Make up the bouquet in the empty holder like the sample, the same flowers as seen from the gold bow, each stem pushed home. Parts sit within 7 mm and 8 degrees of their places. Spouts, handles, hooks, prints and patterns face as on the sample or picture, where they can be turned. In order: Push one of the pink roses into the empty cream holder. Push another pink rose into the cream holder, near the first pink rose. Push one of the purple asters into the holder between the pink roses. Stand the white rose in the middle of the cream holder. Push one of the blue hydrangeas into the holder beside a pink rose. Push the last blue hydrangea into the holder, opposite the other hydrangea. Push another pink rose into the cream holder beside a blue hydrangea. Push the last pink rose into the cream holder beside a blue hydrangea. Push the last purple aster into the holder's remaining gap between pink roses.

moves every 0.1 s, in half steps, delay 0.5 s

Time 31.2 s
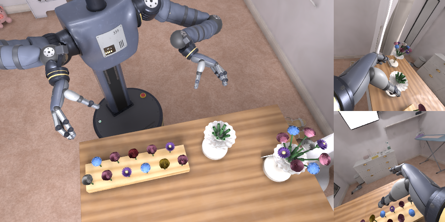C559 R441656330573555459459486410096t515488623i521606624m504606625r487607622l472604602e337630367 L545692390512555417401505489096t515512623i521394624m504394625r487393622l472396602e556700486

hold
R500496500 L500496500
R500486500e500486500 L500486500e500486500
R500472500e500472500 L500474500e500472500
R499462501e500462500 L500462500e500462500
R499452501e499458501 L499452501e500458497
R500448500e500456503 L499448501e501454496
R500456500e500458503 L500454500e501458499
R500460500e500460500 L500460500e500460500
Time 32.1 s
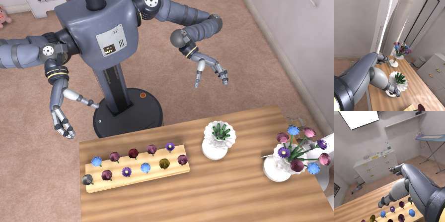C559 R441653330573555459459486410096t515488623i521606624m504606625r487607622l472604602e337627367 L545689390512555417401505489096t515512623i521394624m504394625r487393622l472396602e557697486

R500460500e500460500 L500462500e499460501
R500460500e500460500 L500460500e499460501
R500460500e500460500 L500460500e500460500
R500462500e501460499 L500460500e500460500
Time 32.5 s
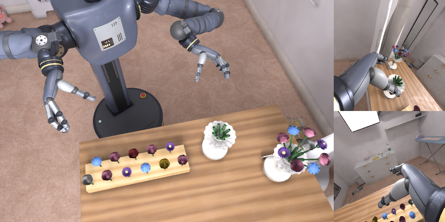C559 R441642330573555459459486410096t515488623i521606624m504606625r487607622l472604602e337618368 L545678390512555417401505489096t515512623i521394624m504394625r487393622l472396602e557687486

R500460500e500460500 L500460500e499460501
R500458500e500460500 L500458500e500460500
R500460500e500460500 L500460500e500460500
R499462501e500460500 L500462500e500460503
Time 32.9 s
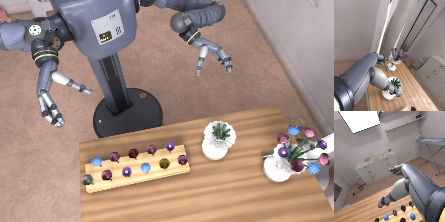C559 R441633330573555459459486410096t515488623i521606624m504606625r487607622l472604602e337609368 L545669390512555417401505489096t515512623i521394624m504394625r487393622l472396602e557678486

R499468501e500462497 L500468500e500462506
R500480500e501472496 L500480500e499472507
hold
L500500500
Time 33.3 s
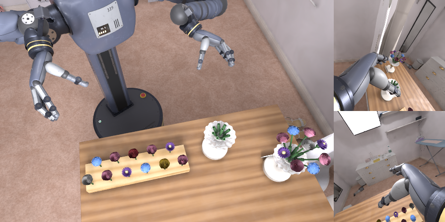C559 R441625330573555459459486410096t515488623i521606624m504606625r487607622l472604602e337600368 L545660390512555417401505489096t515512623i521394624m504394625r487393622l472396602e557669486

hold
hold
hold
B501500502
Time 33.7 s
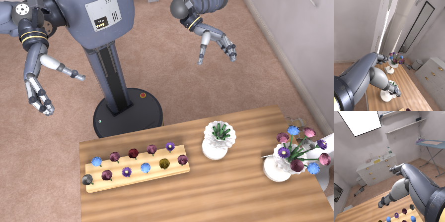C559 R441620330573555459459486410096t515488623i521606624m504606625r487607622l472604602e337594367 L545656390512555417401505489096t515512623i521394624m504394625r487393622l472396602e556663487

B503500512
B507500528
R506500500 L504500501 B512500545
L507502501 B516501557
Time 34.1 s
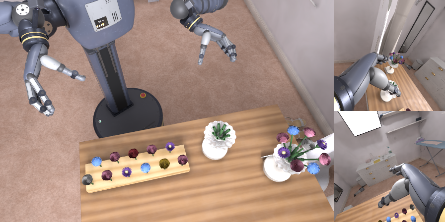C559 R441620330573555459459486410096t515488623i521606624m504606625r487607622l472604602e337594367 L545656390512555417401505489096t515512623i521394624m504394625r487393622l472396602e556664486

L507504501 B517501565
R506500500 L504502501 B517501565
B517501561
B515501553
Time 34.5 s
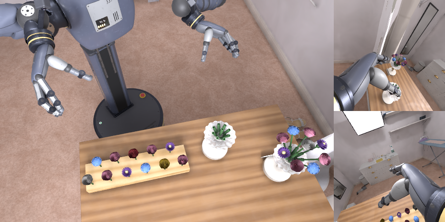C559 R452620329576554464466486407096t515488623i521606624m504606625r487607622l472604602e346594359 L552655397519555418402505481096t515512623i521394624m504394625r487393622l472396602e556664494

B511501540
B506500523
R494498500 L496498499
R490498499
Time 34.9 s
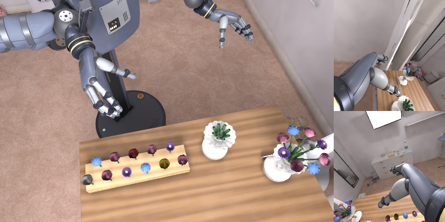C559 R484620332581555480485486402096t515488623i521606624m504606625r487607622l472604602e374593340 L569656418534555423407505463096t515512623i521394624m504394625r487393622l472396602e553663514

L494496497
hold
hold
R504500501
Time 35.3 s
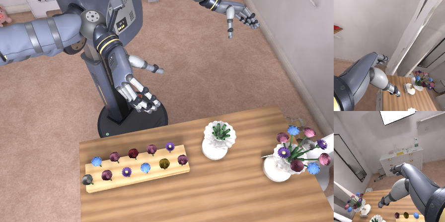C559 R497620335582555486493486401096t515488623i521606624m504606625r487607622l472604602e386593334 L574656428540555426411505455096t515512623i521394624m504394625r487393622l472396602e550664522

hold
hold
hold
hold
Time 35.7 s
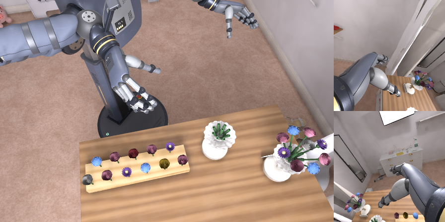C559 R496620334583555486493486401096t515488623i521606624m504606625r487607622l472604602e385594334 L573656427540555426411505455096t515512623i521394624m504394625r487393622l472396602e551664522

hold
Li499500500m500513500r500505501
Li496500500m500539491r500528499l501515506
Li495500500m501556468r501560478l505546502
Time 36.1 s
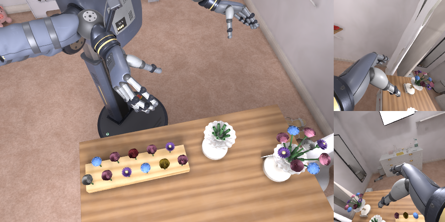C559 R496620335583555486493486401096t515488623i521606624m504606625r487607622l472604602e385594334 L573656427540555426411505455096t515512623i521394624m504394625r487393622l472396602e551664521

Li496500500m502545454r502557452l507562477
Lm502521461r505531448l505545454
Ll504516459
Ll501501482
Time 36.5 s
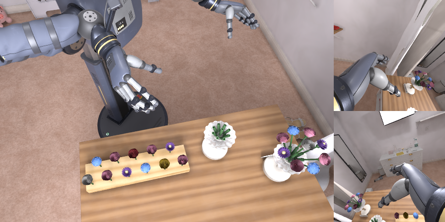C559 R496620335583555486493486401096t515488623i521606624m504606625r487607622l472604602e385594334 L573656427540555426411505455094t515512623i520394624m504412624r487404623l472400604e551664522

Ll500499494
Ll500499497
Ri498500500m500487500r500495501 Ll501500498
Ri496500500m500461491r500472499l501485506 Ll501500499
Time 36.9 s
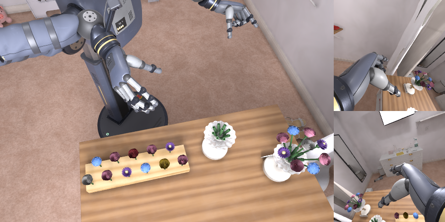C559 R496620335583555486493486401096t515488623i521606624m504606625r487607622l472604602e385594334 L573656427540555426411505455072t515512623i516395624m506456576r490460569l478462566e551664522

Ri495500500m501444468r501440477l505454502
Rm502455454r502443452l507438477
Ri498500500m502479461r505469448l506455454
Rr502494470l504484459
Rr500500493l500499480
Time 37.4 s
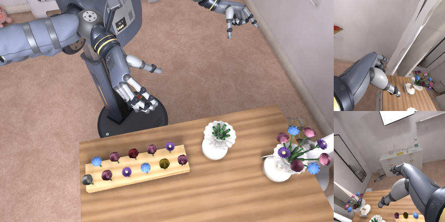C559 R496620335583555486493486401096t515488623i520606624m504597625r487603622l472604603e385594334 L573656427540555426411505455072t515512623i516395624m506457575r490459566l479461560e551664522

Rr500500498l501500497
R499504496499496504500t500506502i500494502r500500498l501500497 L500508494500502500500t500494501i499511501
R499514484494484511500t500512501i500489501 L500530486501508501500t500488501i499515501
R497524472491472520500t500511501i500488501l500501498 L499552473501516501500t500488501i500508501
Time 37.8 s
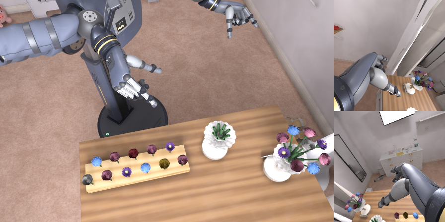C559 R496620335583555486493486401071t515488623i516605624m506544577r490540572l478538572e385594334 L573656427540555426411505455072t515512623i516395624m506457575r490460566l479461560e551664522

R495532463487466527500t500511500i500489500 L500572460503522500500t500494500i500504500
R493538462484464530500t500510500i500489500 L502588453503524500500t500498500e483524514
R495542463481460530500t500510500i500495500 L502594453504526501500t500495501i500508501m500500499r500500499l500500499e484524510
R496546465479458530500t500504500i500496500 L502596453504526501500t500498500i500501500m499500500r499500500l500500499e486526503
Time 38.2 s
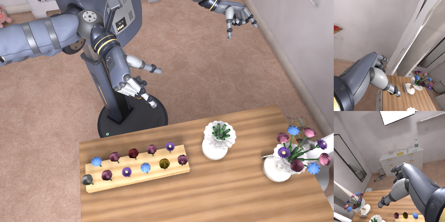C559 R496621334581557488496485401067t515491624i515602625m506544575r490540567l479538561e383598333 L573657426539555426410505457064t515508624i515402625m506457575r490460566l479461560e550665522

R496550467477458528500t500503500i500498500 L503596452503528503500t500498500l499500500e486526494
R496552470477458525500t500504500i500493500m500500499r500500499l500500499 L502594451503528503500l500500501e489526491
R496552470476458524500t500499500i500499500l501500500 L502594451503526500500m501500500e492526483
R496554473474458522500t500504500i500495500 L502596451503526500500m501500500l501500500e495526477
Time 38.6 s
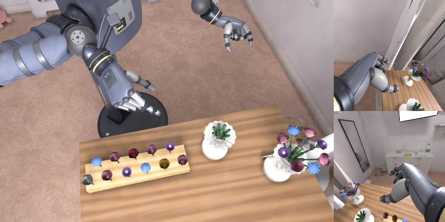C559 R494629327570571502525478406044t515506625i515586626m506544575r490540566l479539560e378620327 L573674417526557422404505472052t515499624i515409625m506457575r490460566l479461560e546670525

R497556477474458520500t499500500i500502500 L502596451504528501500e496524470
R499558479474458517500m500500501 L502594451504528501500e499522465
R499558479476458515500t500499500 L502594451503526503500e500522458
R500558483474458514500 L503594449503526503500e503520449
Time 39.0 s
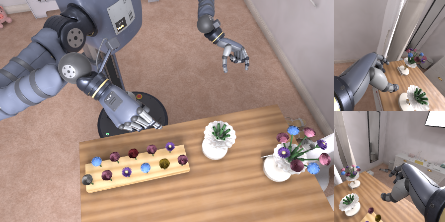C559 R493640320553585509558472424036t515511625i515581626m506544574r490540566l479539559e380643325 L573695406508559420400504492048t515497625i515410625m506457574r490460566l478461560e544676522

R503560486474460511500 L503594449503526500500e506514441
R504560487474460508500 L503592449503526500500e508510434
R506560492474460508500 L503586452504526501500
R507560493475462505500 L503576458504522501500
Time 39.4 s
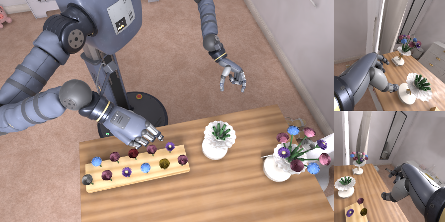C559 R492653315538592507582470452036t515511625i515582626m506543574r490540566l479539560e381651326 L572717396491562422401503513049t515497625i515410625m506457574r490460566l479461560e543682515

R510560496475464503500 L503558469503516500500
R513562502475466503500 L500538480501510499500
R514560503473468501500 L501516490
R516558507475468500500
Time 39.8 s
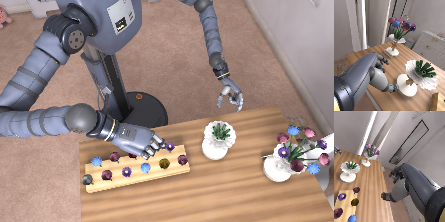C559 R492666311529596499595471485037t515511625i515583626m506544575r490540566l479539560e381654326 L572738385475563426406501533049t515497625i515410625m506457574r490460566l479461560e545684501

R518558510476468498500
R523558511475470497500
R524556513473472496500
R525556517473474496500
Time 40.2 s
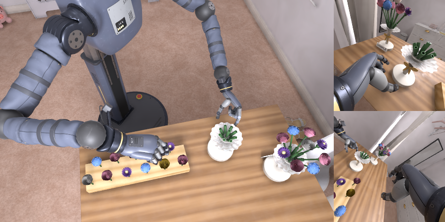C559 R495680310528595488595474516037t515511625i515583626m506544575r490540566l479539560e384660327 L572749378467564431410500543049t515497625i515410625m506457574r490460566l479461560e545684491

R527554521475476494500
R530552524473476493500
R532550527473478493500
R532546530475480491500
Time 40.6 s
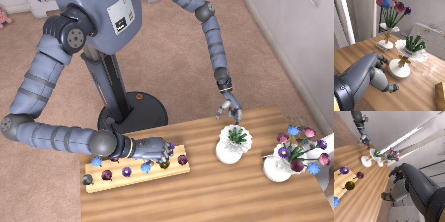C559 R499693312534591477588478543037t515511625i515583626m506544575r490540566l479539560e388668328 L572749378467564431410500543049t515497625i515410625m506457574r490460566l479461560e545684491

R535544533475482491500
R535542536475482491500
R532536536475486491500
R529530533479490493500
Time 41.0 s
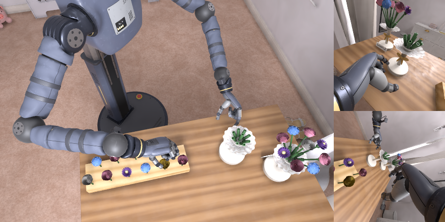C559 R506705316543584467577485562037t515511625i515583626m506544575r490540566l479539560e392676331 L572749378467564431410500543049t515497625i515410625m506457574r490460566l479461560e545684491

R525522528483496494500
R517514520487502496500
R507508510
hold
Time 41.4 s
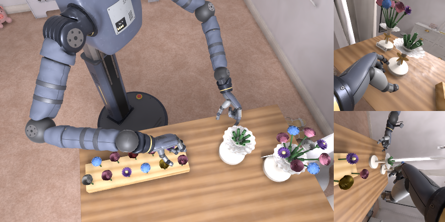C559 R514714323553573458567494574037t515511625i515583626m506544575r490540566l479539560e396684335 L572749378467564431410500543049t515497625i515410625m506457574r490460566l479461560e545684491

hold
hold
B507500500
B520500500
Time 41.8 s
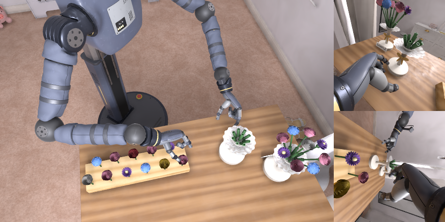C559 R519718328557566451565500576037t515511625i515583626m506544575r490540566l479539560e399689338 L572749378467564431410500543049t515497625i515410625m506457574r490460566l479461560e545684491

B529500500
R509506494 B528500501
B517500502
hold
hold
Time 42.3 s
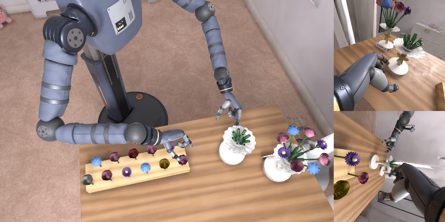C559 R520717328557565451566500576037t515511625i515583626m506544575r490540566l479539560e402689336 L573748378468564431410501543049t515497625i515410625m506457574r490460566l479461560e548684489

hold
L497496503500500500500
hold
hold
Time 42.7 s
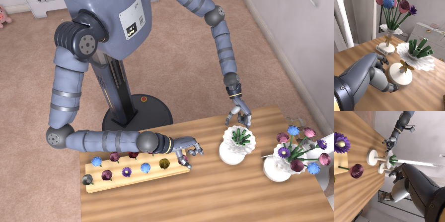C559 R531719321556567451565500576037t515511625i515583626m506544575r490540566l479539560e409689331 L584750371467564431410499543049t515497625i515410625m506457574r490460566l479461560e555684485

L500500500
hold
hold
R484516510500496500500 L502510487500496500500t500499500i500502500
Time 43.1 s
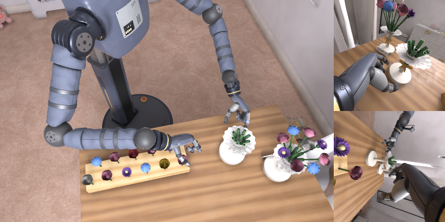C559 R528717323557566451565500576037t515511625i515583626m506544575r490540566l479539560e408689332 L581748373467564431410500543049t515497625i515410625m506457574r490460566l479461560e555684485

R470534518501492501500 L503522472500494500500t500496500i500506500
R459550524501490501500 L499526465500492500500
R456558524501490501500 L497522463500490500500t500496500i500505500
R467556518501490501500 L496524465500490500500t500496500i500505500
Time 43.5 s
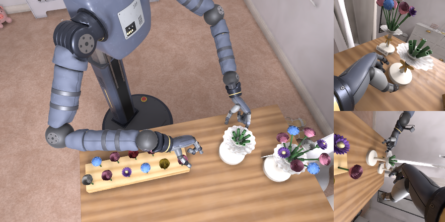C559 R528718322557566451565500576037t515511625i515583626m506544575r490540566l479539560e408689332 L582749373467564431410500543049t515497625i515410625m506457574r490460566l479461560e555684485

R483544511 L499524465500490500500i500505500
R493524504500496500500 L497524463500490500500t500497500i500505500
R499508501 L496522462500490500500t500496500i500505500
L492522463501490499500i500505500
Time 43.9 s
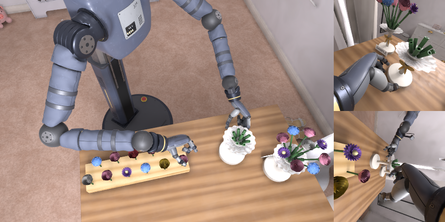C559 R522726327559567455561500579037t515511625i515583626m506544575r490540566l479539560e401686332 L582753366470564429408500539042t515493625i515416625m506457574r490460566l479461560e550689477

L492518463501490499500t500496500i500505500
L492516466500492500500t500496500i500505500
L493512473500494500500t500496500i500505500
L496508484500496500500t500495500i500505500
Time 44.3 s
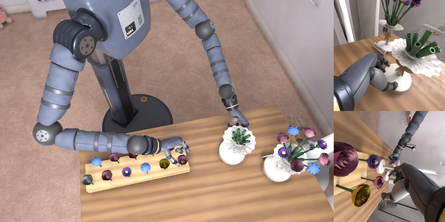C559 R518734329561567458557500582037t515511625i515583626m506544575r490540566l479539560e399685332 L582758358475564427405500532036t515489625i515422625m506457574r490460566l479461560e542694467

Lt500495500i500505500
Lt500495500i500505500
Lt500495500i500505500
Lt499495500i500505500
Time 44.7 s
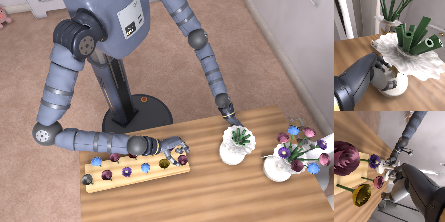C559 R518734329561567458557500582037t515511625i515583626m506544575r490540566l479539560e399685332 L580762351480564426403500526028t515485625i515428625m507457574r490460566l479461560e534696456

Lt499495500i500505500
Lt500500499i501505500
Lt501498499i500502499
Lt501490498i501509497m500500498r501500499l500500499
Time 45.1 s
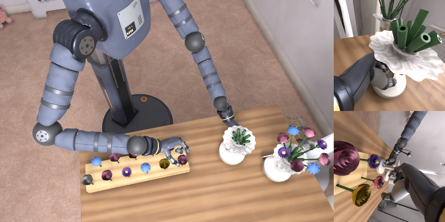C559 R518734329561567458557500582037t515511625i515583626m506544575r490540566l479539560e399685332 L580763349481564426403500525019t516479625i515434625m507457574r490460566l479461560e533697454

Lt502482496i502515494m500500497r500500497l500500497
L497498500t502489498i502510497m500500497r500500497l501500497
L484498504t502490498i502510497m500500497r500500497
L474498508t502489498i502513496m500500497r500500497l501499497
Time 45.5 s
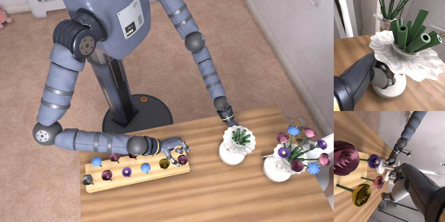C559 R518734329561567458557500582037t515511625i515583626m506544575r490540566l479539560e399685332 L580763349481564426403500525014t515477624i516438626m507457574r490460566l479461560e533697454

L465498510t502490497i503518493m500500497
L459498510t502489497i503522492m500500497r500500497l500500498
L459498510t503488496i504524491m500500497r500499497l500500498
L465498510t503486496i504524491m500500497l500500498
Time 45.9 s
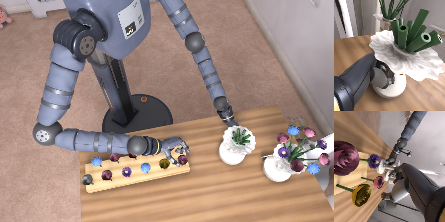C559 R518734329561567458557500582037t515511625i515583626m506544575r490540566l479539560e399685332 L579763350481565426403500525009t514470623i516437626m507456571r490460563l479461557e533698456

L477498505i503522492m500500497r500499497l500499498
Li501523491m500500497
hold
Li504522491m500499499r500499499l500499499
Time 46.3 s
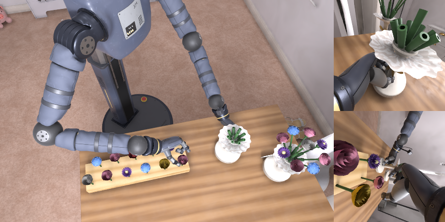C559 R518734329561567458557500582037t515511625i515583626m506544575r490540566l479539560e399685332 L572763352481565426403500524008t514469623i516437626m507456567r490460559l479460554e529703462

hold
hold
hold
hold
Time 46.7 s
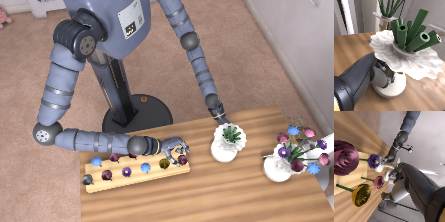C559 R518734329561567458557500582037t515511625i515583626m506544575r490540566l479539560e399685332 L570763352481564426403500525008t514470623i515438625m507456563r490459557l478459552e528704464

Lt504483495r499499499
L499498499
hold
hold
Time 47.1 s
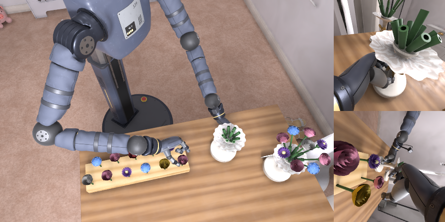C559 R518734329561567458557500582037t515511625i515583626m506544575r490540566l479539560e399685332 L570763352481564426403500525009t514471624i515439625m507455563r490458556l478458551e528704464

R499520501t500504500i500496500
R499538501i500495500
R499540501t500505500
R500530500499500501500t500504500i500495500
R500516500t500504500i500495500
R500506500t500504500i500495500
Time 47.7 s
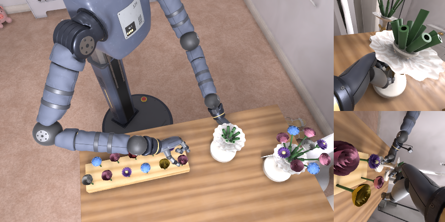C559 R518735329561567458557500582036t515512625i515582626m506544575r490540566l479539560e399686333 L569763352481564426403500525009t514471624i515439625m507455563r490457556l478458551e528704464

Rt500504500i500495500
R499496501t500505500i500494500
R499480501t500503499i500496499m500500499
R500460500t500508498i500493498m500500497r500500498l500500498
